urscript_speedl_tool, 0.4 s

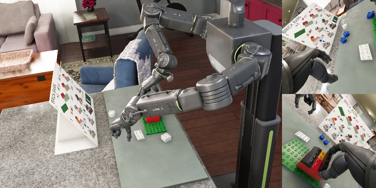R -27 740 1232, -1 100 3, -99 0 -15, 58, tips 13 4 105, 20 75 105, 6 75 105, -9 36 47, -18 35 43. L -145 762 985, 0 100 0, 83 0 -56, 44, tips 13 -11 105, 20 -67 105, 5 -68 105, -8 -34 55, -18 -33 50. Base. Camera 853, -5 50 87, 100 9 0

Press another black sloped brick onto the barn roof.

speedl(in_tool([-0.001, -0.003, 0.018, 0.00, 0.00, -0.04]), a=5) # right
rq_move(118) # right
set_thumb([0.005, 0.039, -0.014]) # right
set_index([-0.001, -0.020, -0.003]) # right
set_middle([-0.002, -0.017, -0.006]) # right
set_ring([0.000, 0.000, 0.000]) # right
set_little([0.000, 0.000, 0.000]) # right
speedl(in_tool([0.000, 0.000, 0.000, 0.00, 0.00, 0.00]), a=5) # left
rq_move(113) # left
set_thumb([0.000, 0.000, 0.000]) # left
set_index([0.000, 0.000, 0.000]) # left
set_middle([0.000, 0.000, 0.000]) # left
set_ring([0.000, 0.000, 0.000]) # left
set_little([0.000, 0.000, 0.000]) # left
set_base([0.000, 0.000, 0.000])
